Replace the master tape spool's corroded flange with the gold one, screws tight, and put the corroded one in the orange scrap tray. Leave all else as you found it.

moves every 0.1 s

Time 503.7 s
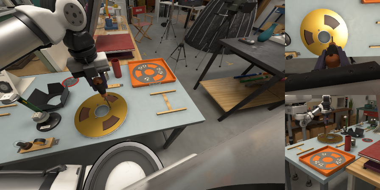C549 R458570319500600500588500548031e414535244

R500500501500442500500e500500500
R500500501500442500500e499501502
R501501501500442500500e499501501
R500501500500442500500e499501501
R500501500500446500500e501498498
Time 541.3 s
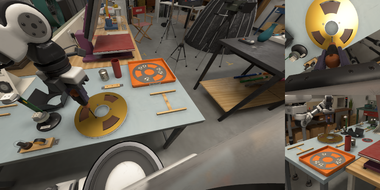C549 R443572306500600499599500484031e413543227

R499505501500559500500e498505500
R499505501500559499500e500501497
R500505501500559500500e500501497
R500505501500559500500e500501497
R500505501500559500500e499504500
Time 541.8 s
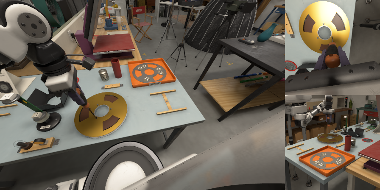C549 R443572306499600500528500404031e413543227

R500505501500559499500e499503499
R500504501500560499500e499503499
R500504501499560499500e499501499
R501504501499559500500e499502501
R501504501499559500500e500500499
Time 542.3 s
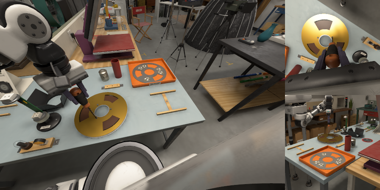C549 R443572306499600500432499427031e413543227

R501504501499559500500e497506502
R500504501499555499500e497505501
R500504500499537499500e499503500
Re500501497
hold
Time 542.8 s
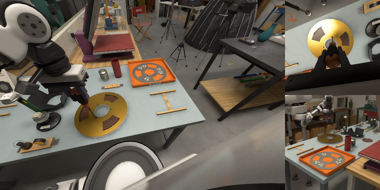C549 R443572306499600500400499491031e412544227

hold
R500498500500494499500
R500494500500485499500
R500493500500467499500e507487495
R500496500500452500500e506489496
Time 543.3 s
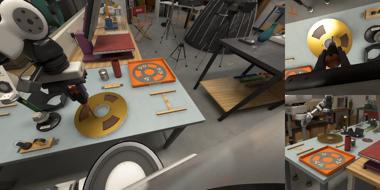C549 R443570306500600500405500469031e414540226

R500500500500444500500e502496499
R500500500500442500500e500499500
R500500499500442499500e499502500
R500500499500442499500e500500499
R500500500500442500500e500500499
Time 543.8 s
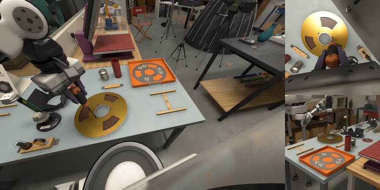C549 R443570306500600500466500406031e415539225

R500500500500442500500e500500500
R500500500501442500500e501500499
R500500499501442500500e500501499
R501500499500442500500e500500500
R501500500500442499500e499501501
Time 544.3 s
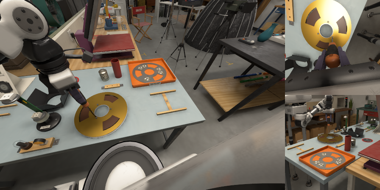C549 R443570306500600500563500422031e415539225

R501500501501442499500e500500500
R500500500501442500500e501499499
R500500500500441500500e500500500
R500500500500441500500e500500500
R500500500500442500500e499501501
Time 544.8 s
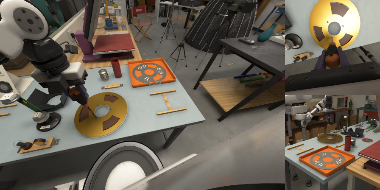C549 R443570306500600500597500525031e415539225

R500499500500442500500e500500501
R501499501500442499500e499501502
R501500501500442500500e500499500
R500501500500442500500e499501500
R500501500500442500500e500500499
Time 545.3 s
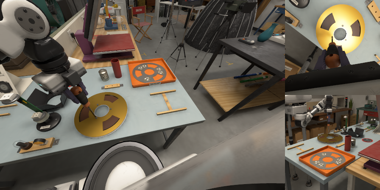C549 R443570306500600500539500592031e415539225

R500501500501442500500e499502500
R500501500500446500500e498503501
R500505500500471500500e495509503
R499508501500501500500
R500507500500530500500e494511503
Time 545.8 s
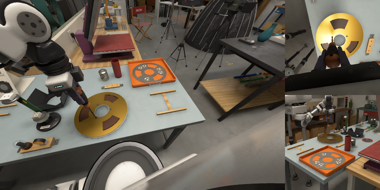C549 R443571306500600500464500593031e413542227

R500506500500548500500e497507501
R500505500500557500500e500502498
R500505500499559500500e499503500
R500505500500559500500e499503499
R500505500500560500500e499503499
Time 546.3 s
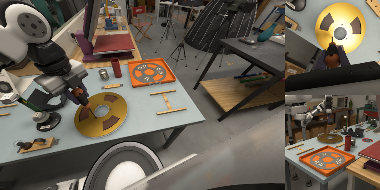C549 R443572306500600500556500583031e412543227

R499505500500560500500e500501498
R499505501500559500500e501499497
R499505501500559500500e500501498
R500505501500559500500e498505501
R500505501500559500500e498505500
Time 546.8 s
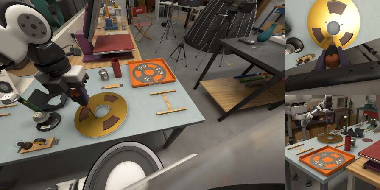C549 R443572306500600499600500494031e412543227

R500505501500559500500e499503499
R499505501500559500500e499503497
R499505501500560499500e500501496
R499505501500560499500e500502497
R500505501500559500500e501500497
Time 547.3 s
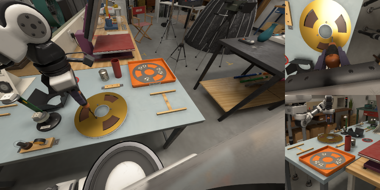C549 R443572306500600499546500411031e413543227

R500505501500559500500e499503500
R500505501500559500500e497506501
R500504501500559499500e498504501
R500504501500559500500e500501498
R501504501500559500500e500501499
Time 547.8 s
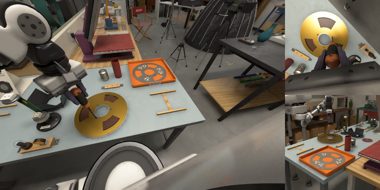C549 R443572306499600500457500409031e413543227

R501504501499560500500e498504501
R501504501499560500500e496507503
R500504501499556499500e495509504
R500504500500536499500e497507502
R500503500500515499500e498505500
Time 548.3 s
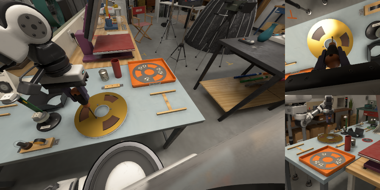C549 R443572307499600500401499486031e411545228

hold
hold
R500498500500494500500
R500494500500484499500
R500494500500467499500
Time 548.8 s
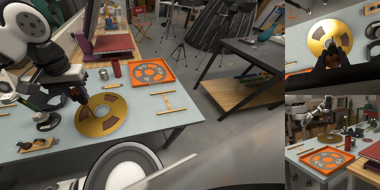C549 R443571306500600500402500481031e412544227

R500497500500452500500e509484493
R500499500500444500500e504493497
R500500500500442500500e501498499
R500500499500442499500e501499499
R500500499500442500500e500500499
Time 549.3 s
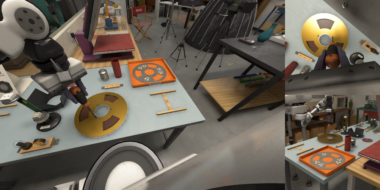C549 R443570306500600499457499410031e415539225

R500500500501442500500e500500499
R500500500501442500500e499502500
R501499500501442499500e501500499
R501500500500442499500e500501500
R500500500500442500500e500500500
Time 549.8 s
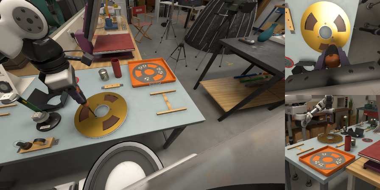C549 R443570306500600500546500411031e415539225

R500500499500442500500e498502501
R500500499500442500500e500500499
R501500500500442500500e499501500
R501500501500442500500e500500500
R501499501501442500500e499501500
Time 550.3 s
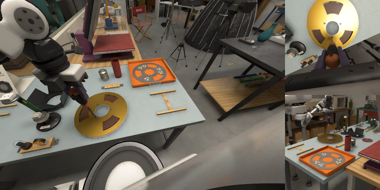C549 R443570306500600500600500494031e415539225

R500500500501442500500e500500499
R500500500501442500500e500500499
R500500500500442499500e500500500
R500500500500441499500e501499500
R500500500500441500500e500500501
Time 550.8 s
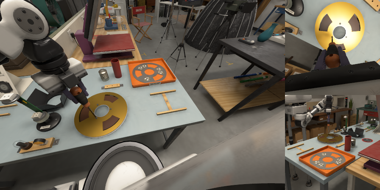C549 R443570306500600500548500588031e415539225

R500500501500442500500e500499501
R500500501500442500500e499500501
R500502500500447500500e499501501
R500506500500472500500
R500509500500501500500
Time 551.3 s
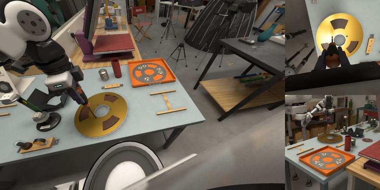C549 R443571306500600500464500593031e415540225

R500506500500528500500e492514504
R500506500500546500500e494512504
R499505500499554500500e497507501
R500505500500556500500e499503499
R500505500500556500500e501499497
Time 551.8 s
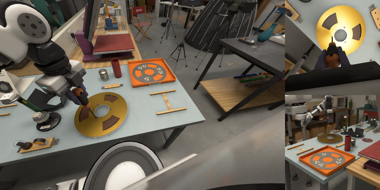C549 R443572306500600500535500594031e412543227

R500505500500556500500e500501498
R499505500500556500500e499504499
R499505500500556500500e499504499
R499505500500556500500e499503499
R500505501500556500500e498505500
